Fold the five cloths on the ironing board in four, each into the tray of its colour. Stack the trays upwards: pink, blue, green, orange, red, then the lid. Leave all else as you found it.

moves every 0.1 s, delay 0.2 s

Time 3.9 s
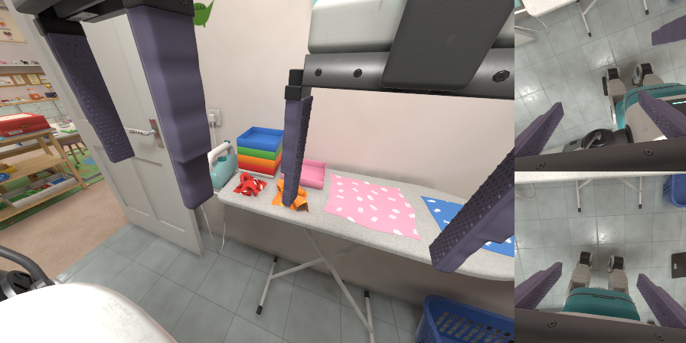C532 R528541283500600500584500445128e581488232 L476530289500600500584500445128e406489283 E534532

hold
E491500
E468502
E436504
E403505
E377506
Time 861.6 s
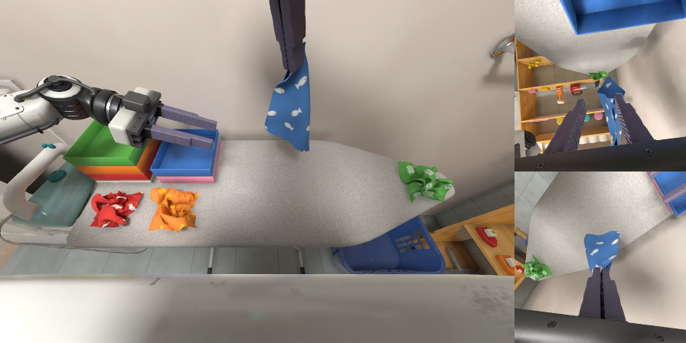C555 R518539326528593524436500576002e561474268 L478575324594534500500500600050e374545261 E500555

hold
hold
hold
hold
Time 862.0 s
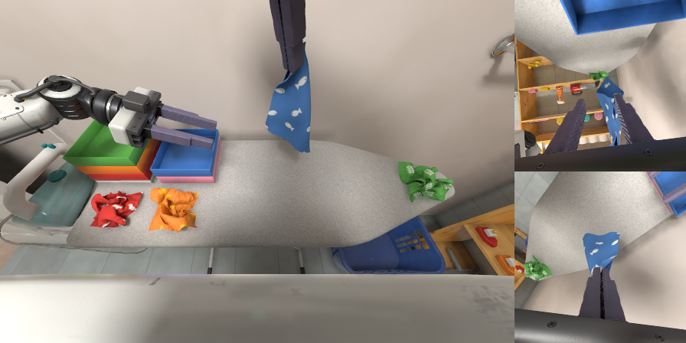C555 R518539326528593524436500577002e561474268 L478575324594534500499500600050e374545261 E500555

hold
hold
hold
hold
hold
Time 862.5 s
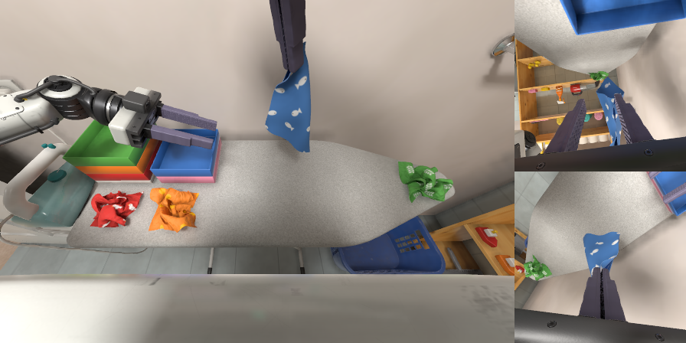C555 R518539326528593524436500577002e561474268 L478575324594534500499500600050e374545261 E500555

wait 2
R500500500500497500500 L505499500500500499500
R500500500500493500500 L510498501500500499497
R500500500500491500500 L513498501
R501500501500490500500 L513497500e503497506
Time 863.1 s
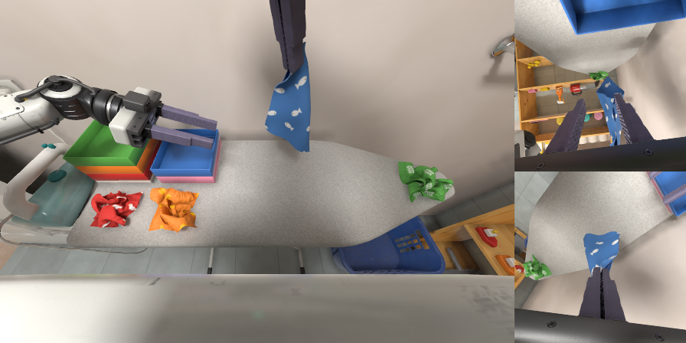C555 R518539326527593525433500574002e562473268 L480575324594533500500500600050e374545262 E500555

R500500501500489500500 L514497500e503497506
R500500500500489500500 L515496501500500499500e503498506
R500500500500488500500 L515496501500500499495
R500500500500488500500 L515496501500500499493
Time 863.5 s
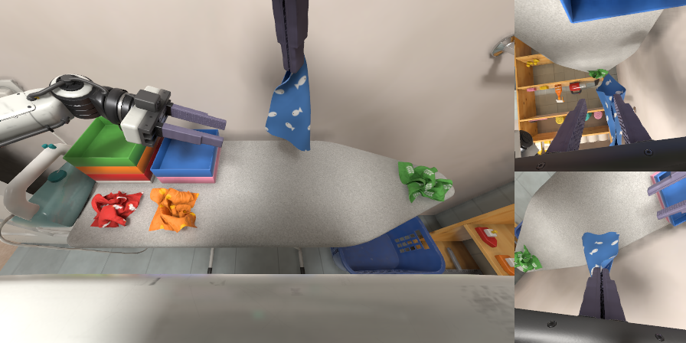C555 R518539327523593529422500563002e567473267 L486574324594533500500500600047e376545265 E500555

R500500500500488500500 L515497501
R500500500500488500500 L515497501501500499497
R500500500500489500500 L515496501
R500500500500489500500 L514497500500500499500
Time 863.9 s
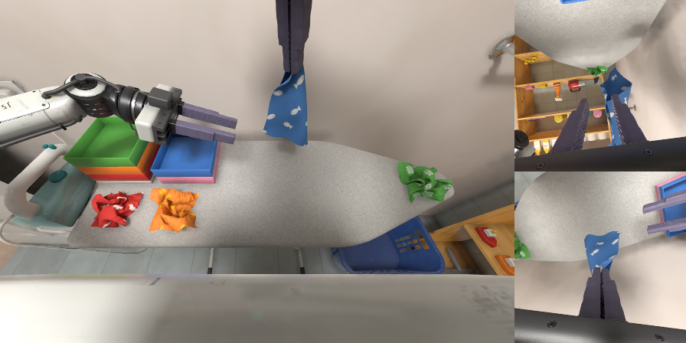C555 R518540327517593533411500546002e572474267 L493573325595532500500500600037e378545269 E500555

R500500499500490500500 L512497500
R500500499500492500500 L510498500
R500500500500495500500 L506498500
hold
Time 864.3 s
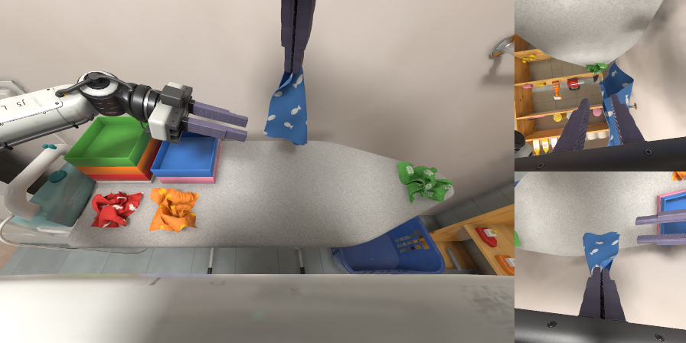C555 R518540326512593535405500532002e576475267 L498571325595531500500500600037e381545272 E500555

L500500500
hold
hold
hold
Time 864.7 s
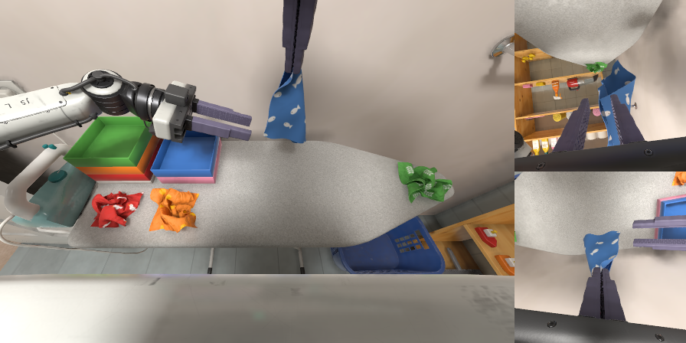C555 R518540326511593535405500531002e577475268 L499571325595531501499500600037e381545272 E500555

hold
hold
hold
hold
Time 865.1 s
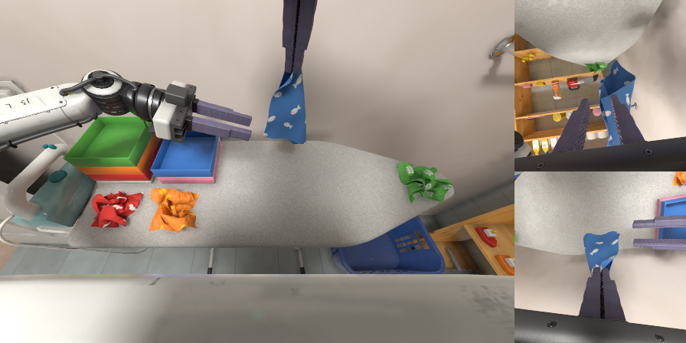C555 R518540326511593535405500531002e577475268 L499571325595531501500500600037e381545272 E500555

hold
hold
hold
hold
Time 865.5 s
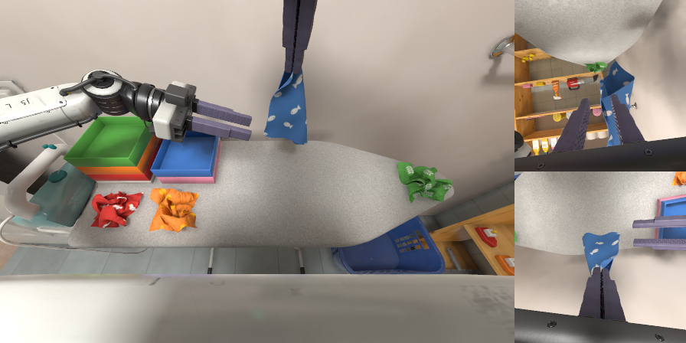C555 R518540326511593535405500531002e577475268 L499571325595531500500500600037e381545272 E500555

hold
hold
hold
L503504500500500500496
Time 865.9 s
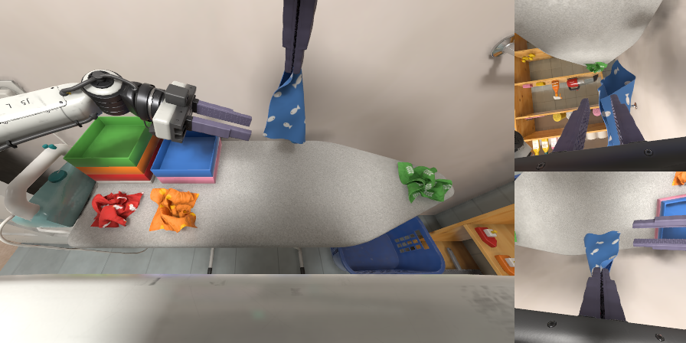C555 R518540326511593535405500531002e577475268 L499571325595531501500500600037e381545272 E500555

L506509500500500500492
L508511500
L509510501
L511508500
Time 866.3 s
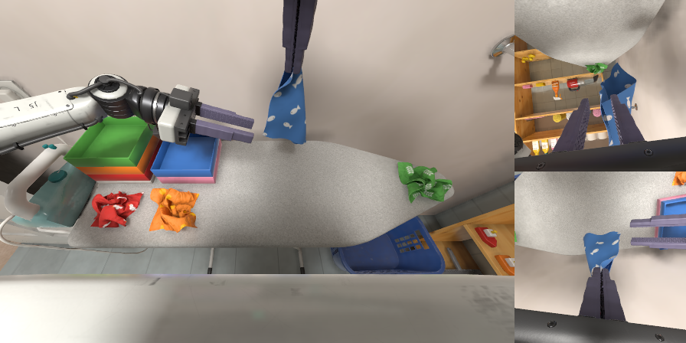C555 R518540326511593535405500531002e577475268 L502575325595531500500500600031e382546274 E500555

L512507500
L513506500
L513505500e507500508
L513503500e508498509
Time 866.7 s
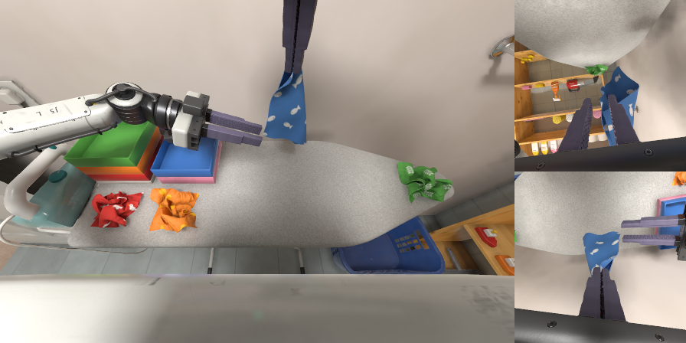C555 R518540326511593535405500531002e577475268 L506577325595531500500500600029e385548277 E500555

L512501501e506499507
L507501500e505500505
L502500500
hold
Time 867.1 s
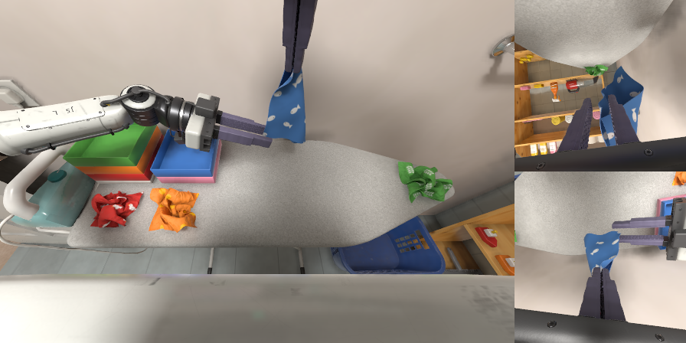C555 R518539326511593535405500531002e577475267 L511578325595531500500500600029e387547280 E500555

hold
R500500500
hold
L500500500500500500472
hold
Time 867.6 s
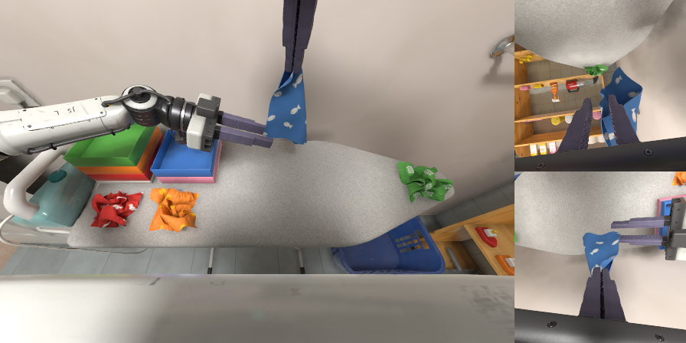C555 R518539326511593535405500531002e577475267 L511578325595531500500500600029e387547280 E500555

hold
hold
hold
hold
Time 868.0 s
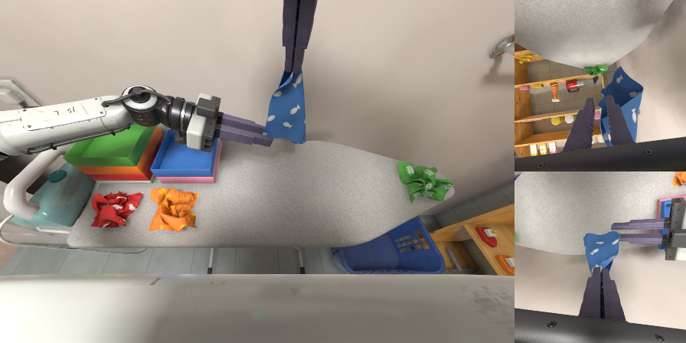C555 R518539326511593535405500531002e577475267 L511578325595531500500500600003e387547280 E500555

hold
hold
hold
hold
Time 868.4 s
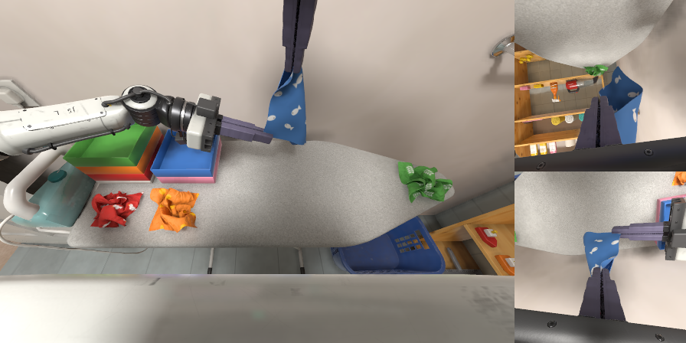C555 R518539326511593535405500531002e577475267 L511578325595531500500500600002e387547280 E500555

hold
hold
hold
hold
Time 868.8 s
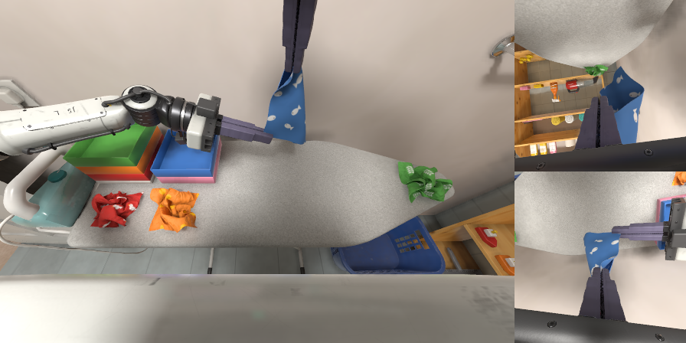C555 R518539326511593535405500531002e577475267 L511578325595531500500500600002e387547280 E500555

hold
R501501500499502504500 L497498500500500502500
R501502500497504509500 L495496500500500504500
R502502500496505511500 L495495500500500505500
